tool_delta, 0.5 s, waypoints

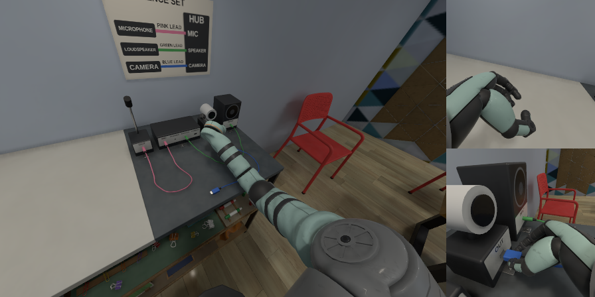R 4 446 636, -40 67 63, 86 2 52, 5, tips 12 27 104, 13 51 105, 6 38 53. L -507 320 32, 37 58 73, 89 1 -46, 13, tips 14 -21 90, 14 -58 92, 5 -37 62. Base. Head -34 32. Camera 492, 7 66 75, 99 -11 0

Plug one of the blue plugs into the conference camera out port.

R492500491500500500495t502507498i501492498m500500500 L500500500500500500501i500500500m500500499 B500500500 E501500
